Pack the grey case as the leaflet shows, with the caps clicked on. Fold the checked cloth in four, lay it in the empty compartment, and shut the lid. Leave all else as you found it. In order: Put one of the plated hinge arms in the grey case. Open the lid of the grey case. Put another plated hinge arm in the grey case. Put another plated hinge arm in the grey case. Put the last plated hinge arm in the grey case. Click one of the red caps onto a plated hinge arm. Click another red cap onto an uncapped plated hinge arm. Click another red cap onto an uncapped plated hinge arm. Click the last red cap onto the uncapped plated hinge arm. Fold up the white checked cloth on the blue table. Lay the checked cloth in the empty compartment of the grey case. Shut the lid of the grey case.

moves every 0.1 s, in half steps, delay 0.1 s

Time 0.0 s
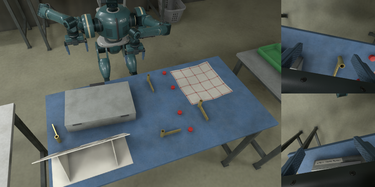C551 R403719510500600499596500529110e347675561 L498739513500600501596500529110e551704561

hold
R500496500 L500496500
R500484500e500484500 L500484500e500484500
R500468500e500466500 L500468500e500466500
R500454500e500456500 L500454500e500456500
R500448500e502454501 L500448500e498454499
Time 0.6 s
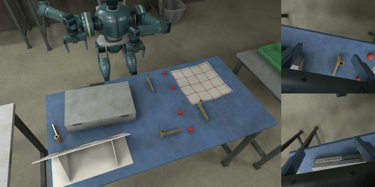C551 R403713510500600499596500529110e347669561 L498732513500600501596500529110e551698561

R500450500e502454501 L500450500e498454499
R500454500e500456500 L500456500e500456500
R500458500e500458500 L500460500e500458500
R500460500e500460500 L500460500e500458500
R500460500e500460500 L500458500e500458500
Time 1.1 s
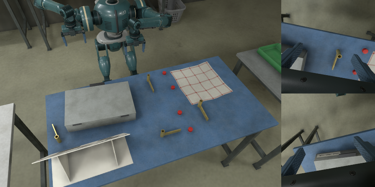C551 R403700510500600499596500529110e348656561 L498719513500600501596500529110e551686561

R500464500e500460500 L500464500e500462500
R500476500e496466499 L500476500e503470499
hold
hold
L500500500
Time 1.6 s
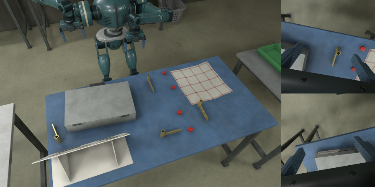C551 R403695510500600499596500529110e347650560 L498714513500600501596499529110e551680561

hold
hold
hold
R498498499500502500500
R492498497500504500500
R484498497499508497500
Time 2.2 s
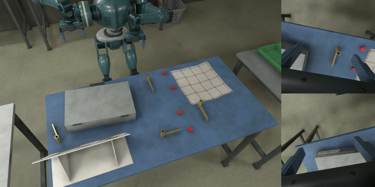C551 R402694510500600499596500528110e347650561 L498714513500600501596500529110e551680561

R476498496497514497500e486508514
R470498494497518497500e484506520
R464498494498522495500e482510521
R456500493498526493500e477518524
R451504493498530493500e475522523
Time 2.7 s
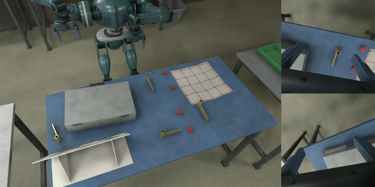C551 R393694508505600496599495509110e342654566 L498714513500600501596500529110e551680561

R449506495498532493500e472526524
R447510494499534491500e472530524
R444514495502538488500e472536524
R446520496503538486500e471542522
R451526495503538486500e472546520
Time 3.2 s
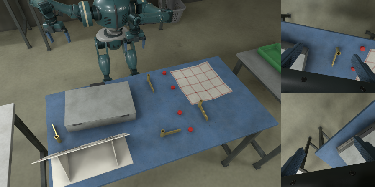C551 R378698507514599494596485475110e333663573 L498714513500600501596500529110e551680561

R455534495505538487500
R460540494507536486500
R469542493510534484500e482554504
R480546491512532485500e486558493
R490550488513530488500e490556488
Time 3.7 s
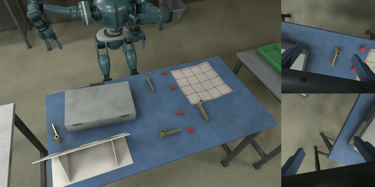C551 R368709505527596495578475443110e327679575 L498714513500600501596500529110e551680561

R499552485515528488500e494554481
R510550483514524490500e497558473
R519548481513522492500e501552467
R529544478515520495500e509542463
R536540477516516497500e514536456
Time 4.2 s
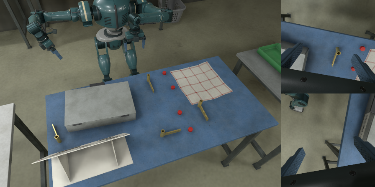C551 R372722500535594501560478423110e328693567 L498714513500600501596500529110e551680561

R541534474513514500500e517532451
R544528473511514504500e519520452 Le499498502
R545522476511512506500e519510452
R548512473509512510500e526502446
R541508474506510513500e526492452 Le500500500
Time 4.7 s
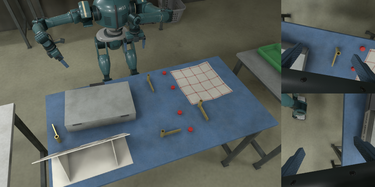C551 R384729493532595507551489415110e333698553 L498714513500600501596500529110e551679561

R536506477505510515500e524488456
R531498477503510516500e527484461 Le500502500
R529496478500510517500e525478466 Le500502500
R524492479498510516500e523478472
R519490481497510516500e521474476
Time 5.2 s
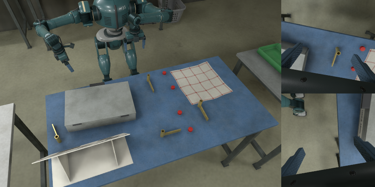C551 R392729486518598507543498410110e341693543 L498714513500600501596500529110e551679561

R512488483497508516500e520472480
R510486484497508516500e519474481
R507488486495508513500e515476486
R504488489496508511500e512480491
R503490492497506509500e512482491
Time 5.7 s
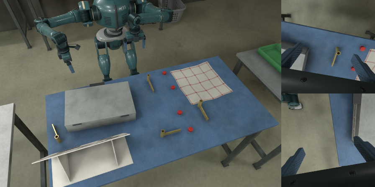C551 R395725482505600502536500407110e346686538 L498714513500600501596500529110e551679561

R503492492497504509500e508486494
R500494494496504505500e506490496
R499496496
R500498500499500502500
R500500500
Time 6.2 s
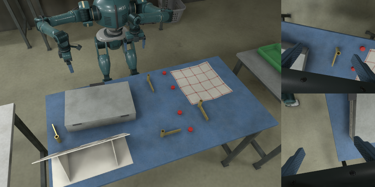C551 R395724481500600500533500406110e347684537 L498714513500600501596500529110e551679561

hold
hold
R505514487500500500460 L490508511498504499500e501492503
R509532469500500500460 L477518524496506501500e504488506
R516552450501500498460 L461532539494510500500e505498504
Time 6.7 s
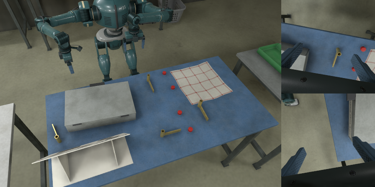C551 R396727478500600500533500406096e349684535 L495716515500600499596500527110e552678562

R521564435500500500460 L450542552494514500500e503510499
R522570427500500500465 L444546556494516500500e496512494
R521570429498500499500 L443548558492516497500
R516556444 L443546558492516497500
R512538462 L443546558494516500500
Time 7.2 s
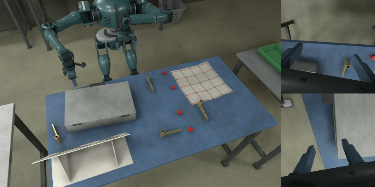C551 R402745460500600501533501406052e363689524 L480728530502600491599499513110e550681559

R507518479 L443546558493516502500
L444544556493516502500
R500500500 L457534544494512500500
L470524530496508499500
L486512516
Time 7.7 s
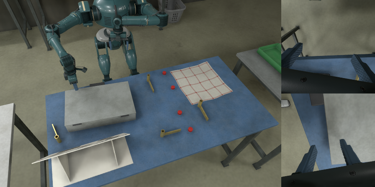C551 R403748458500600500533500406052e365690523 L467739543501599485600499500110e542684555

hold
hold
hold
B501499500
B502496501
B505492503
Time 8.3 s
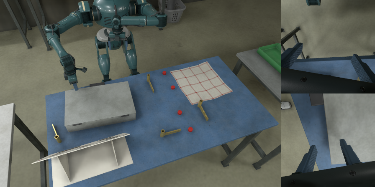C551 R402747457500600500533500406052e364690522 L467739543500599485600500500110e541684554

B508488505
L499500497 B511485507
B514481508
B516478509
B518475511
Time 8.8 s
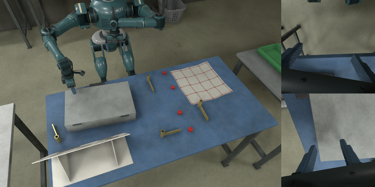C551 R400747447500600500536500407052e360690511 L462739535501599485600500503110e536684547

B520472512
B522469513
B523467513
B524465514
B525464515
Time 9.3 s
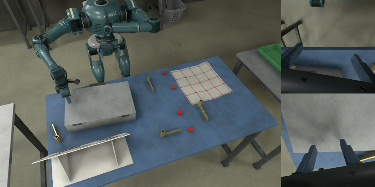C551 R396747427500600500540500408052e353690489 L453739518501599485600500508110e527684535

B525464515
B526464515
B526463516
B526464515
B525464515
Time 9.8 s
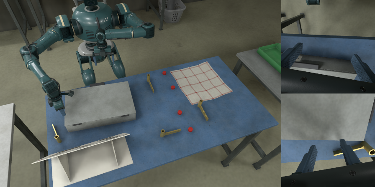C551 R392748404500600500546500411052e346690464 L444739498502599485599500514110e517684519

B525465514
B523468514
B522470513
B520472512
B518474510
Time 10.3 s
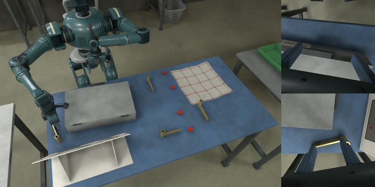C551 R391748384500600500550500414052e341690441 L437739481503599486598500519110e509684505

B515477509
B513481508
B511485507
L502500501499500502500 B508488505
B505492503
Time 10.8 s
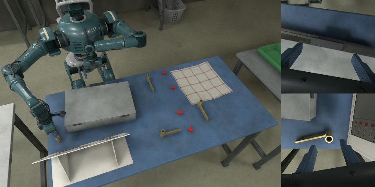C551 R390748373500600500553500415052e339690428 L434739471503599486598500522110e505684498

B503496502
hold
hold
hold
hold
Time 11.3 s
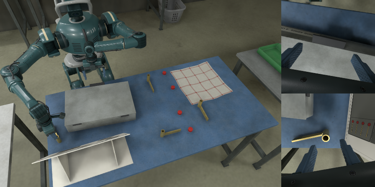C551 R390747372500600500553500415052e339690427 L434739470503599485598500522110e505684497

hold
R499510502500500500492
R499522504
R496540505
R495550507
R496548505
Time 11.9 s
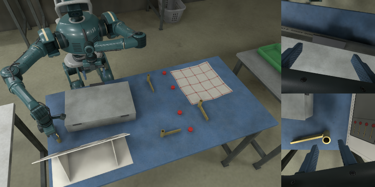C551 R389754373500600500553500415044e338694427 L434739470503599485598500522110e505684497

R497542503
R499540502
R500536500
R500522500
hold
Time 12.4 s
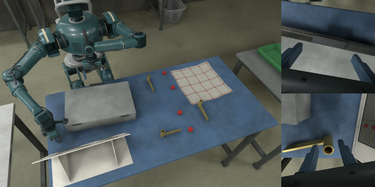C551 R389765373500600500553500415044e338698427 L434739470503599485598500522110e505684497

R500500500
R500500500500502500460
R500500500500502500460
R500500500500500500461
hold
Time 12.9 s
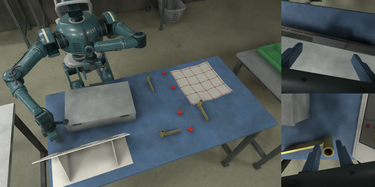C551 R389765373500600500552500415026e338698427 L434739470503599485598500522110e505684497

hold
hold
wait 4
R500478500
R500452500
R499424502500498500500
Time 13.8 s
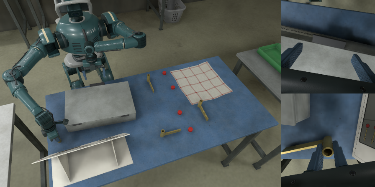C551 R389762373500600500553500415022e337696427 L434739470503599485598500522110e505684497

R495410507500494500500
R486416516500490500500
R475432527502484501500
R464454540502476501500
R457468550502470501500
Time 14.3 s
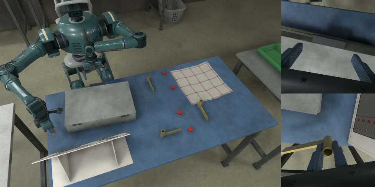C551 R385742378500600500561499421022e328689431 L434739470503599485598500522110e505684497

R452478557502466501500e435494534
R449484558502464501500e435494538
R447486560502462501500
R447486560502462501500
R449486560502464501500
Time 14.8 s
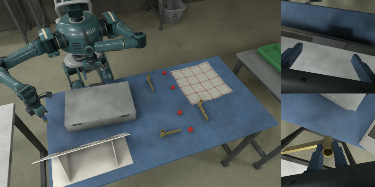C551 R371737393500600499584499446022e310689441 L434739470503599485598500522110e505684497

R449486560502464501500
R447486560502462501500
R447486560502462501500
R449486558502464501500
R447484560502464501500
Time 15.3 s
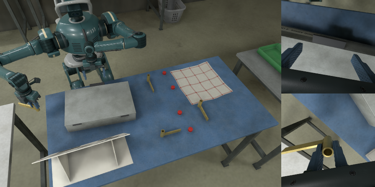C551 R356733410500600499598500479022e296694456 L434739470503599485598500522110e505684497

R448484558502464501500
R450486557500464500500
R460488545500470500500
R471492532502480501500
R486496516502490501500
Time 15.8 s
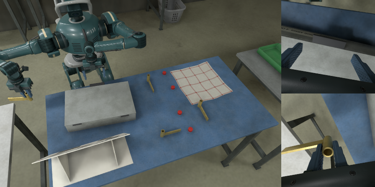C551 R343729424500600499600500510022e288700470 L434739470503599485598500522110e505684497

R496498505
hold
hold
L502530501
L504558499
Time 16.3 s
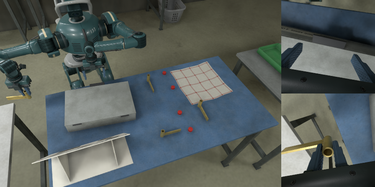C551 R342729426501600500599499512022e288700471 L434742470503599485598500522110e505686497

L504562499
L505556498500502500500
L503548497
L502540494
L501522496
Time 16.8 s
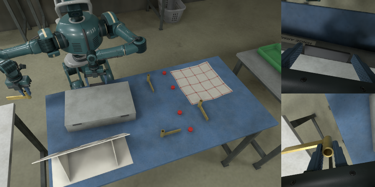C551 R342729426501600500599499512022e288700471 L435756469503599486598500521110e505694496

hold
hold
L499500502500500500494
hold
L500500500
L500500500500500500494
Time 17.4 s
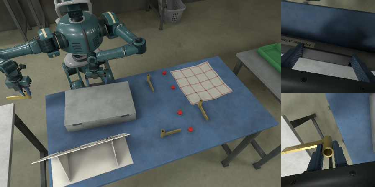C551 R342729426501600500599499512022e288700471 L435757469503599486598500521104e505694496

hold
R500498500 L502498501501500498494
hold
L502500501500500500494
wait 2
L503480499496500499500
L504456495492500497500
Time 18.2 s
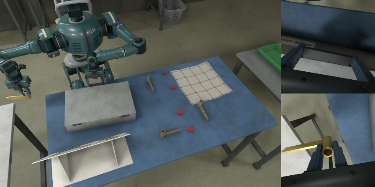C551 R342729426501600500599499512022e288700471 L435757469503599485598500521100e505694496

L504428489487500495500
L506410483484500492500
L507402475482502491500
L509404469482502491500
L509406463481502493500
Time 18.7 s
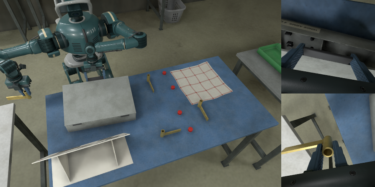C551 R342729426501600500599499512022e288700471 L436735465506596473598500522095e505680498

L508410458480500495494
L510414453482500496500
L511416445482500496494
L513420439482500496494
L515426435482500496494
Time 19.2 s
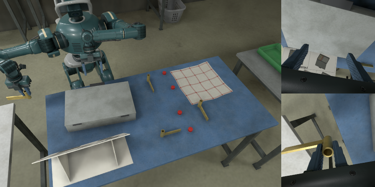C551 R342729426501600500599499512022e288700471 L439711451510590457598500521082e503669501

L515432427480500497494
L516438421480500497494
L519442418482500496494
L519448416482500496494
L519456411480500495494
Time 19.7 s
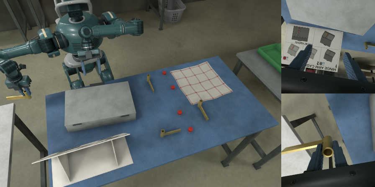C551 R342729426500600500599500512022e288700471 L443693430513581443598500521067e498664500

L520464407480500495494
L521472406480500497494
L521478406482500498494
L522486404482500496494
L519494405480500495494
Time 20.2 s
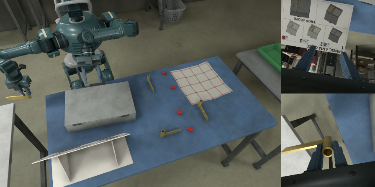C551 R342729426500600500599500512022e288700471 L449684404516570430598500522052e490665494

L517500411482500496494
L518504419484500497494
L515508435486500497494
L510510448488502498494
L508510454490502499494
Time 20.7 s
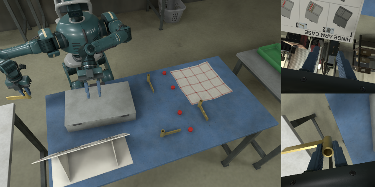C551 R342729426501600500599500512022e288700471 L454685383518559421598499522037e480671489

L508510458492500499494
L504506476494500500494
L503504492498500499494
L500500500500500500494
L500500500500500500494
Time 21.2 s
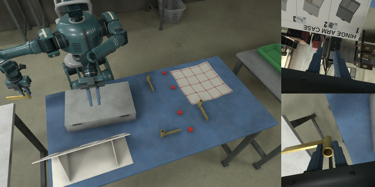C551 R342729426501600500599499512022e288700471 L456687376518555419598500521022e477673487

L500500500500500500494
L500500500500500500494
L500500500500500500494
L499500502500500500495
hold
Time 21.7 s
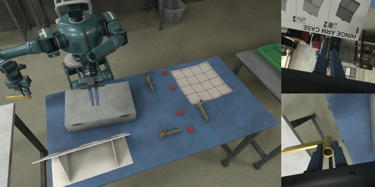C551 R342729426501600500599499512022e288700471 L455687376518555419598500521007e477673487

L501500503500500500540
L497508516504500501540
L492520535508500503540
L487536559516500503540
L484550581521500506540
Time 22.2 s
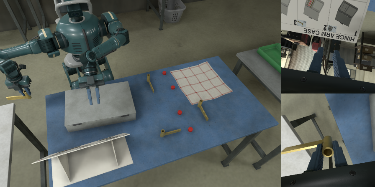C551 R342729426501600500599499512022e288700471 L454690381517559421598500521032e483672489

R500498500499500502500 L480554593523500506540
L480556597526500505540
L480556597526500505540
L478556598526500505540
L478554596526500505538
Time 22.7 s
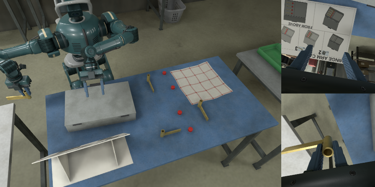C551 R342729426500600500599500512022e288700471 L449705407514575436598500521077e495673494

L478556596526500505500
L478556596525498507500
L478556598527498508500
L480554599526500505500
L480554599526500505500
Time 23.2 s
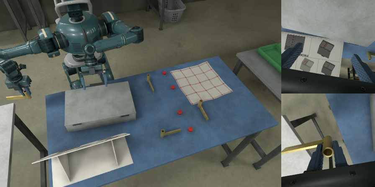C551 R342729426500600500599500512022e288700471 L443720434510588454598500522110e502676497

L478554598526500505500
L478554598526500505500
L480554599526500505500
L480552599526500505500
L482542581521500506500
